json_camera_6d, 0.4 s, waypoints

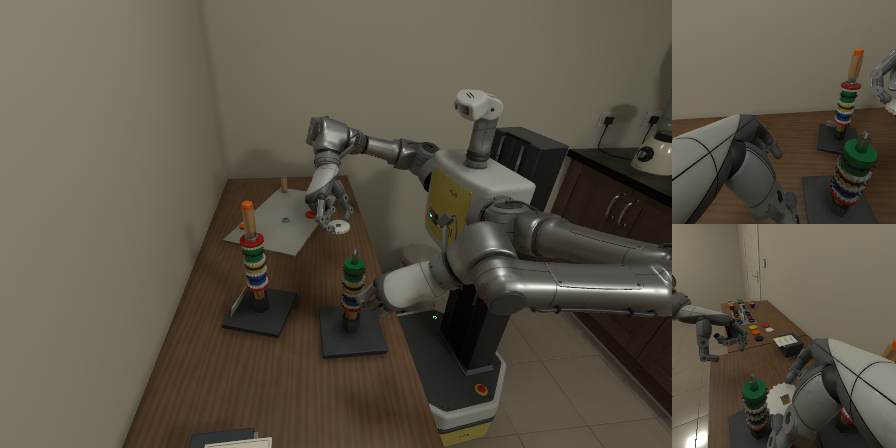R 10 3 800, 39 89 21, -59 42 -69, 29, tips 15 20 123, 17 81 124, 7 49 68, -11 47 61. L 90 152 676, -21 50 84, 92 -19 34, 32, tips 14 -17 123, 16 -84 124, 7 -47 80, -11 -43 71. Base. Camera 710, 2 -85 -52
{"right": {"position": [0.010, 0.003, 0.800], "rotation": [0.707, -0.146, -0.692, -0.588, 0.422, -0.690], "gripper": 0.029, "thumb": [0.015, 0.020, 0.123], "index": [0.017, 0.081, 0.124], "middle": [0.007, 0.049, 0.068], "ring": [-0.011, 0.047, 0.061]}, "left": {"position": [0.090, 0.152, 0.676], "rotation": [-0.325, -0.846, 0.422, 0.923, -0.186, 0.336], "gripper": 0.032, "thumb": [0.014, -0.017, 0.123], "index": [0.016, -0.084, 0.124], "middle": [0.007, -0.047, 0.080], "ring": [-0.011, -0.043, 0.071]}, "base": [0.000, 0.000, 0.000]}

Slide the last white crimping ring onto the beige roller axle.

{"right": {"position": [0.012, 0.030, 0.763], "rotation": [0.714, -0.155, -0.682, -0.579, 0.417, -0.701], "gripper": 0.014, "thumb": [0.015, 0.034, 0.120], "index": [0.019, 0.067, 0.119], "middle": [0.007, 0.049, 0.068], "ring": [-0.011, 0.047, 0.061]}, "left": {"position": [0.090, 0.151, 0.676], "rotation": [-0.324, -0.847, 0.422, 0.923, -0.186, 0.336], "gripper": 0.031, "thumb": [0.014, -0.017, 0.123], "index": [0.016, -0.084, 0.124], "middle": [0.007, -0.047, 0.079], "ring": [-0.011, -0.043, 0.071]}, "base": [0.000, 0.000, 0.000]}
